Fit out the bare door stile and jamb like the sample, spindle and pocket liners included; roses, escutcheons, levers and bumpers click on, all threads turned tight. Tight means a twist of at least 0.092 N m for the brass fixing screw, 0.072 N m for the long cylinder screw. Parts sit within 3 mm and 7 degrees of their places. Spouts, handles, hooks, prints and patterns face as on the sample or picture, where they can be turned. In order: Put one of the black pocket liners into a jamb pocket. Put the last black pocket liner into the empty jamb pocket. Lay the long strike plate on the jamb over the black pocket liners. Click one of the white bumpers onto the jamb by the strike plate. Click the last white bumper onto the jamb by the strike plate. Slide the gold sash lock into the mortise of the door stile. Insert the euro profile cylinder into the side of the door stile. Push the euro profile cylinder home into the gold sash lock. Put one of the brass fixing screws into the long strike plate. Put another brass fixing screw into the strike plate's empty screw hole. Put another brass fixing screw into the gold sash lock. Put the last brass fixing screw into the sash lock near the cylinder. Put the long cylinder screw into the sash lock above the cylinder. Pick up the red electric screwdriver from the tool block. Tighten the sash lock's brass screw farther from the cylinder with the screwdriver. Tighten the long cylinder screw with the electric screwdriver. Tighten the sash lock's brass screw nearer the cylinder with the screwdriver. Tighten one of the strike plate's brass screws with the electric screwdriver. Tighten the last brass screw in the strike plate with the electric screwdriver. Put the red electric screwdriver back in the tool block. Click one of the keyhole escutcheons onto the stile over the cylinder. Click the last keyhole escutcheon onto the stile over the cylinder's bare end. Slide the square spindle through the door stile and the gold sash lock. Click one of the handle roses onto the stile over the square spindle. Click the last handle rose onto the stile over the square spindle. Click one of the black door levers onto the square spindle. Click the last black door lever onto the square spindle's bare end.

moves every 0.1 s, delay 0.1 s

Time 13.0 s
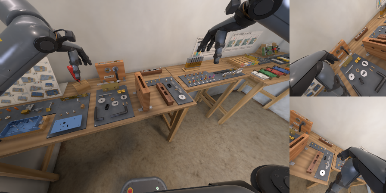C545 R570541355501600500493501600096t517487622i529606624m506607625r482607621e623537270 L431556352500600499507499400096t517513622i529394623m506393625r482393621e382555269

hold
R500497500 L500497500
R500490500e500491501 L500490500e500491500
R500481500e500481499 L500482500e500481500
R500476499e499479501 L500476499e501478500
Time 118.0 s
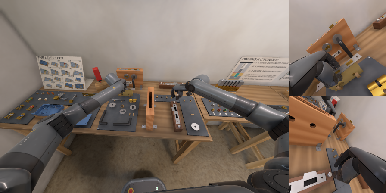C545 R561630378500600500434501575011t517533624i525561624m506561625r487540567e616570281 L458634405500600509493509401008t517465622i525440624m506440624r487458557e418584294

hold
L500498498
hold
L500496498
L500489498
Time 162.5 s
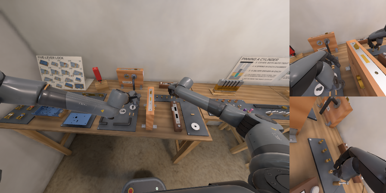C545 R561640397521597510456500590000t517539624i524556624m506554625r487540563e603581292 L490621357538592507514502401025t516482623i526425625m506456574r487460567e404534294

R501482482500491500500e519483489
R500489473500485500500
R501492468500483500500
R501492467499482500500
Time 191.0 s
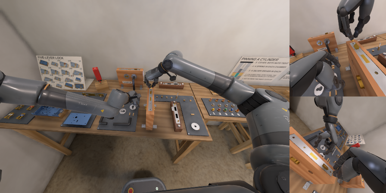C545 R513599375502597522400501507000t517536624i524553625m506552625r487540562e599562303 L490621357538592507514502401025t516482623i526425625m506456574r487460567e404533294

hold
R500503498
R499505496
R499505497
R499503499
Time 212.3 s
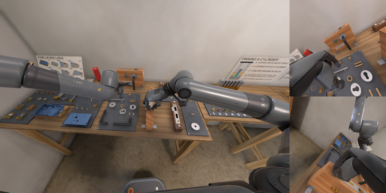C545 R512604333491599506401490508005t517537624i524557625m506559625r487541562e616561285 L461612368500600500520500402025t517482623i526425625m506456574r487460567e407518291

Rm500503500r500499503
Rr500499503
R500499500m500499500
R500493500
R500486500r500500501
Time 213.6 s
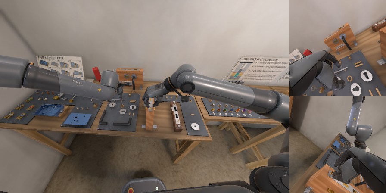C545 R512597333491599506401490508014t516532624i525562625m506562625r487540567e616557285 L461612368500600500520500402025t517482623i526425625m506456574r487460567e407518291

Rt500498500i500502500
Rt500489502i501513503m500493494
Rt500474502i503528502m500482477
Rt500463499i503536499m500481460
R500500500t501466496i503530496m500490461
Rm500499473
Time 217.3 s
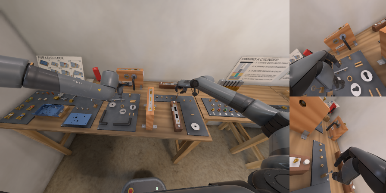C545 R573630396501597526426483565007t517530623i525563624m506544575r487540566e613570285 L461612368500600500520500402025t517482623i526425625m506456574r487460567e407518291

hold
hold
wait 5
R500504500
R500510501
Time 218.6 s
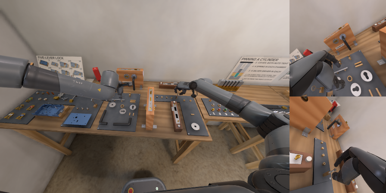C545 R573636397501597526426483565007t517530623i525563624m506544575r487540566e612573286 L461612368500600500520500402025t517482623i526425625m506456574r487460567e407518291

R501505501
hold
R500501499
Rt500502500i500499500
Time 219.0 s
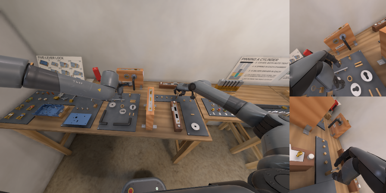C545 R573638397501596526426483565007t517530623i525563624m506544575r487540566e611575287 L461612368500600500520500402025t517482623i526425625m506456574r487460567e407518291

Rt500504500i500497500
Rt500504500
Rt500504500i500496500
Rt500504500i500496500
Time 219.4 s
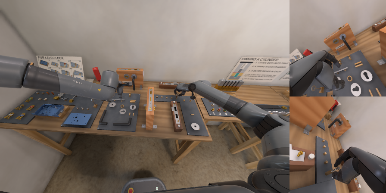C545 R573639397501596526426483565004t517532623i525562625m506544575r487540566e611575287 L461612368500600500520500402025t517482623i526425625m506456574r487460567e407518291

Rt500504500
Rt500504500i500496500
Rt500504500i500496500
Rt500504500i500496500
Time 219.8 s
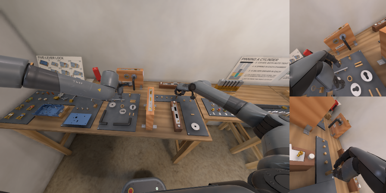C545 R573639397501596526426483565000t517537623i524557625m506544575r487540566e611575287 L461612368500600500520500402025t517482623i526425625m506456574r487460567e407518291

Rt500504500i500495500
Rt500502499i500497499m500500499
Rt501506498i500494497m500500497r500500498
Rt501510496i499491495r500500497
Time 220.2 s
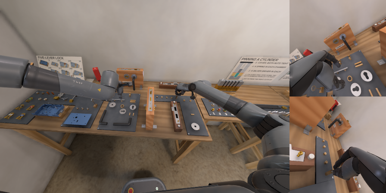C545 R573638397501596526426483565000t517539624i524554626m506544575r487540566e611575287 L461612368500600500520500402025t517482623i526425625m506456574r487460567e407518291

Rt502510496m500500497
Rt502508497i499493497m500500497r500500497
Rt503505499i500497499m500500497r500500497
Rt503503500i500498500m500500497
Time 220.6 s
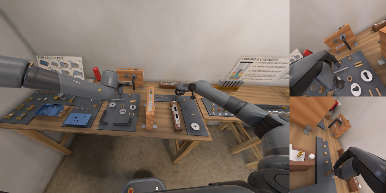C545 R573639397501596526426483565000t516540623i524553624m506544571r487540563e611575287 L461612368500600500520500402025t517482623i526425625m506456574r487460567e407518291

R500498501t502504499m500500497r500501498
R500494500i500496499
R500490500t501504499
R500487500
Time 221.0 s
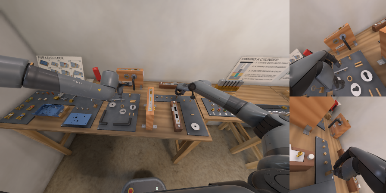C545 R573638397501597526426483565000t517540623i524554625m506544568r487541561e611574287 L461612368500600500520500402025t517482623i526425625m506456574r487460567e407518291

R500486500e504491499
R500486499e504490499
R500485500
R500483500
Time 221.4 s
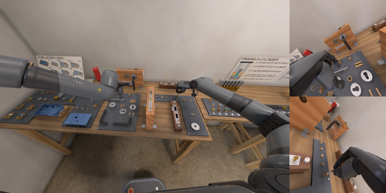C545 R573632397501596526426483565000t517540624i524554625m506544567r487541560e613571286 L461612368500600500520500402025t517482623i526425625m506456574r487460567e407518291

R498480498
R490477491500496500500
R480474482500492500500
R470475474500489500500
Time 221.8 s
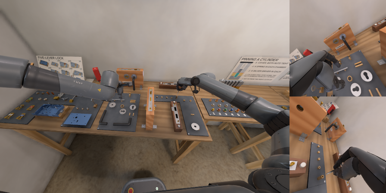C545 R571624396501596526425483564000t517540624i524554625m506544567r487541560e614568285 L461612368500600500520500402025t517482623i526425625m506456574r487460567e407518291

R465475469500487500500
R462476468500486500500t502506498i500494498r500501499
R462476468499486501500i499493497m500501499r500501498
R462477468499486501500t502508497i499492497m500501498e504487497
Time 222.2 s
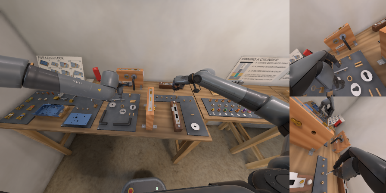C545 R557613384496596527414483549000t517540624i524554625m506544567r487541560e618563281 L461612368500600500520500402025t517482623i526425625m506456574r487460567e407518291

R463477467500485500500t502508497m500500497r500501498e503488498
R462476467500485500500t502510497i499491497m500500497r500501498
R462475467499486501500i499491496
R462476468499486501500t503509497
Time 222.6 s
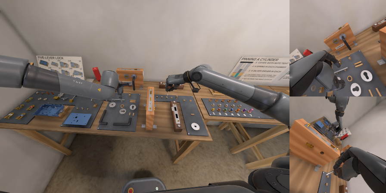C545 R543604371491596525407483532000t516541623i524553624m506544565r486543558e619558280 L461612368500600500520500402025t517482623i526425625m506456574r487460567e407518291

R462477468500486500500t501507498i499493497
R462476468500486500500
R470481474499488500500
R484490487
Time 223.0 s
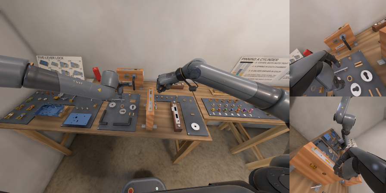C545 R524593356486596523402483510000t515543622i524551624m506545564r486543557e618557283 L461612368500600500520500402025t517482623i526425625m506456574r487460567e407518291

R496498497
hold
R501500500500500500500t503503499i500497499m500501499r500500499
Rt502500500i500499500m500500501r500499501
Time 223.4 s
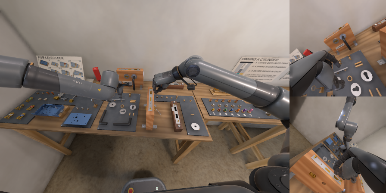C545 R520590352485597521402483505000t515543623i524551624m506545564r486543557e617557285 L461612368500600500520500402025t517482623i526425625m506456574r487460567e408518291

Rm500500503r500499502
Rm500499504r500499503
Rm500499504r500499503
R500500500
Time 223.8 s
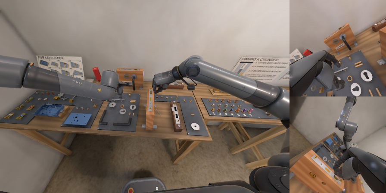C545 R520590352485597521402483505000t515542623i524552625m506545566r487542558e617557285 L461612368500600500520500402025t517482623i526425625m506456574r487460567e407518291

hold
Rr500500501
hold
Re499507500
Re496521501
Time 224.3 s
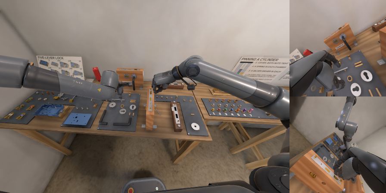C545 R520590352485597521402483505000t515542623i524552625m506544568r487541561e617557285 L461612368500600500520500402025t517482623i526425625m506456574r487460567e407518291

Re494531501
Rt501501499e491536501
Re487539501
Re484538501
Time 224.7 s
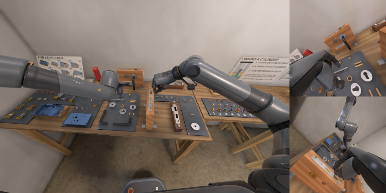C545 R520590352485597521402483505000t515542623i524552625m506544568r487541561e614568285 L461612368500600500520500402025t517482623i526425625m506456574r487460567e407518291

Re481538501
Re479535501
R500500500
hold
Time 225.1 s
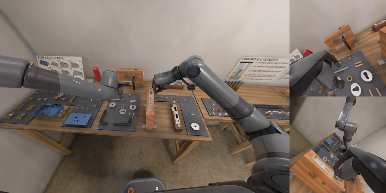C545 R520590352484597521402483505000t515541622i524551624m506544568r487541561e606585286 L461612368500600500520500402025t517482623i526425625m506456574r487460567e407518291

hold
hold
Rt501499501i500504501m500500501
Rt500485503i501518504m500500502r500500501
Rt500471504i503532504m500500504r500499502
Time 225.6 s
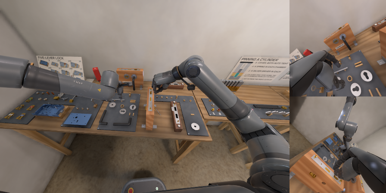C545 R520590352485597521402483505000t515541622i524551624m506544568r487541561e606586286 L461612368500600500520500402025t517482623i526425625m506456574r487460567e407518291

Rt501455500i504545499m500500505r500499504
Rt502463498m500500505r500499505
Rt502474496i502520496
Rt501486497i501511497
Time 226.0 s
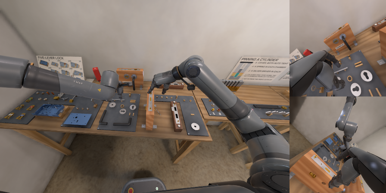C545 R520590352485597521401483505052t516501625i528595627m506544574r487540565e606586286 L461612368500600500520500402025t517482623i526425625m506456574r487460567e407518291

hold
hold
R507503500501499500500t500502501i500499501
R515507500501498501500t500508501i499492501e505506490
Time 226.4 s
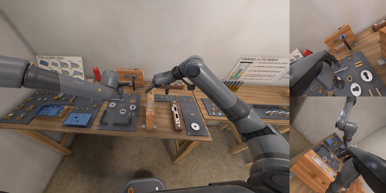C545 R520590352485597521401483505070t517488622i529605624m506544575r487540567e606586286 L461612368500600500520500402025t517482623i526425625m506456574r487460567e407518291

R521511500502497501500t500514501i499489501
R524513500503497500500t500513501i499487498
R525515500503496500500i499488494
R524517501503496500500i499488488
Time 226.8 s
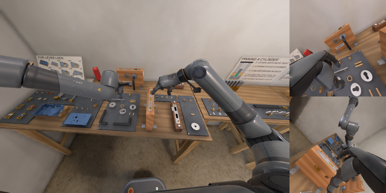C545 R528594352483596523402482500053t517499624i528593625m506544575r487540567e609588280 L461612368500600500520500402025t517482623i526425625m506456574r487460567e407518291

R520519502502496501500t499501496i499488486
R517521502502496501500t500505492i500490490
R512524502503496500500t500511484i499490495
R509525503503496500500t500511486i499491499
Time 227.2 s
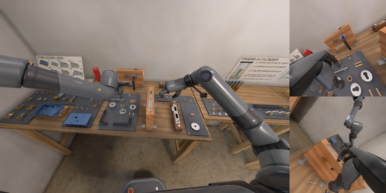C545 R536601353480595526402481494040t517504623i527578612m506544575r487540567e611590274 L461612368500600500520500402025t517482623i526425625m506456574r487460567e407518291

R504525503503496500500t500510491i499489500
R502525503502497500500t500510497i500495500
R499524504502497500500t500511499i499495500
R497524504502497500500t500511500
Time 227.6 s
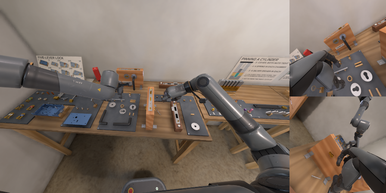C545 R539613354478593529403481487019t517519608i526565609m506544575r487540567e610594271 L461612368500600500520500402025t517482623i526425625m506456574r487460567e407518291

R497524503503497500500t500501500
R497524503502497500500t501498499i500496498m500500498r500500499
R496523503502498501500t500499500i500500499m500501500r500501500
R495522503502498501500t500503500i500501500m500501500r500500501
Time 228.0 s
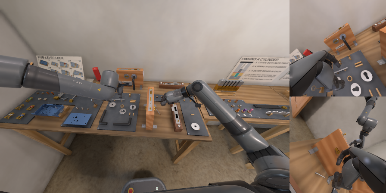C545 R538623356477592530403481482011t517525608i525562609m506544575r487540567e608597270 L461612368500600500520500402025t517482623i526425625m506456574r487460567e407518291

R495521502m500500501r500500501
R495519502501499500500t500501499i500499500
R494518502t500502499i500496499m500499498r500500498
R493517502t500500499i500499500m500499500r500500499
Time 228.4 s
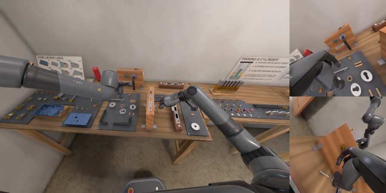C545 R536633357475592532404481479009t517528608i525563609m506544575r487540567e605600270 L461612368500600500520500402025t517482623i526425625m506456574r487460567e407518291

R494517502t500503499i500499499m500500499r500500499
R494516501t500501501i500502501m500500501r500500501
R494514501t500501501i500502501
R496510501
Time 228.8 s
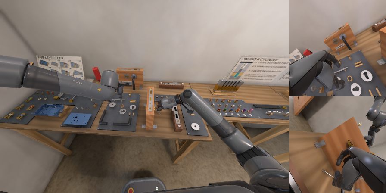C545 R533640358475591532404481479006t518530607i525561608m506544574r487540566e602602270 L461612368500600500520500402025t517482623i526425625m506456574r487460567e407518291

R497506501
R498504500
hold
hold
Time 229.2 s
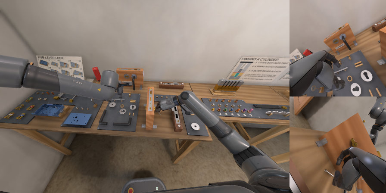C545 R532643359475591532404481479007t517530608i525563609m506543575r487540567e601603271 L461612368500600500520500402025t517482623i526425625m506456574r487460567e407518291

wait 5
R501500500
hold
hold
hold
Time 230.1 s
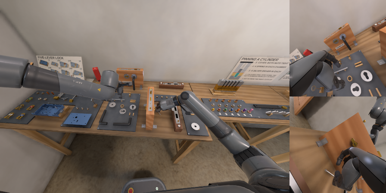C545 R532643359475591532404481479007t517530608i525563609m506543575r487540567e601603271 L461612368500600500520500402025t517482623i526425625m506456574r487460567e407518291

R500506500
R499513501500501500500
R498518502
R499519503500501499500
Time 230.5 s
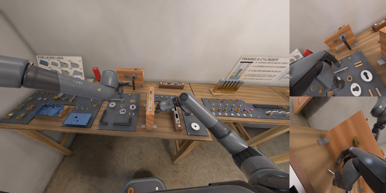C545 R532646359475591532404481480007t517530608i525563609m506543575r487540567e600604271 L461612368500600500520500402025t517482623i526425625m506456574r487460567e407518291

R499516502
R499511501
R500506500
R500503500
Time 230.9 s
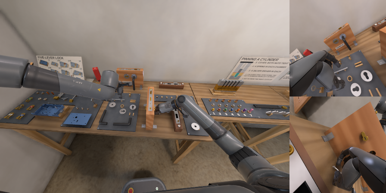C545 R531653360476592532404481481007t517530608i525563609m506543575r487540567e598605271 L461612368500600500520500402025t517482623i526425625m506456574r487460567e407518291

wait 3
R500500500
R499501501500501500500
R499502501
R499503501
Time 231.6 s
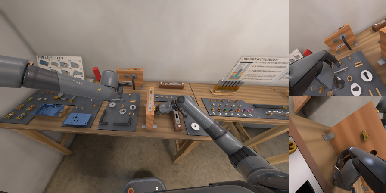C545 R531654360476592532404482481007t517530608i525563609m506543575r487540567e598606271 L461612368500600500520500402025t517482623i526425625m506456574r487460567e407518291

R500500500
hold
hold
hold
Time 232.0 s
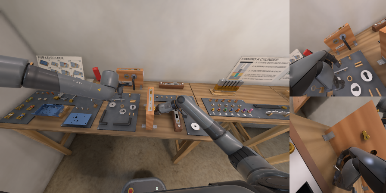C545 R531654360476592532403482482007t517530608i525563609m506543575r487540567e598606271 L461612368500600500520500402025t517482623i526425625m506456574r487460567e407518291

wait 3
R500501500
R500502500
R499502500
R499503500
hold
Rt500503501i500496500
Rt500504501i499495500
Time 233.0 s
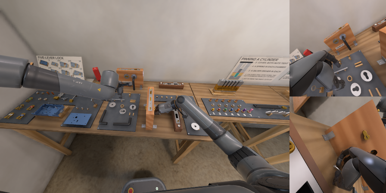C545 R531654360476592533403482482006t517530607i525563609m506543575r487540567e597606271 L461612368500600500520500402025t517482623i526425625m506456574r487460567e407518291

Ri499495500
Rt501503500i500495500
Rt501502500i500495500
R499501500t501502500i500495500
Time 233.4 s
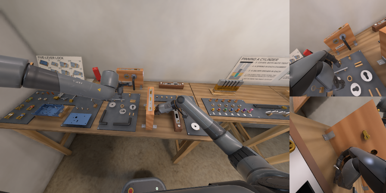C545 R531654360477592532403482482000t517534607i525556609m506543575r487540567e597606271 L461612368500600500520500402025t517482623i526425625m506456574r487460567e407518291

Rt500503501i499495500
R500502500t500504500
Rt500504500
R501503501t500500499
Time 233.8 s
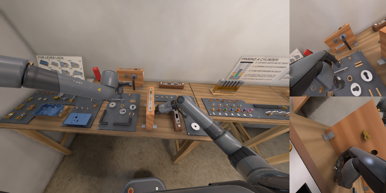C545 R531654360476592532403481482000t517537608i524551609m506543575r487540567e597606271 L461612368500600500520500402025t517482623i526425625m506456574r487460567e407518291

Rt501502498i500497498m500500499r500500499
Rt501503498i500496498m500500497r500500497
hold
R501502500m500500497r500500497
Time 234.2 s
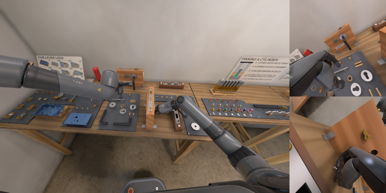C545 R531654360476592532403481482000t517537607i524551608m506544573r487540565e597606272 L461612368500600500520500402025t517482623i526425625m506456574r487460567e408518291

Rm500500497r500500497
Rm500500497r500500497
hold
R501501500m500500497r500500497
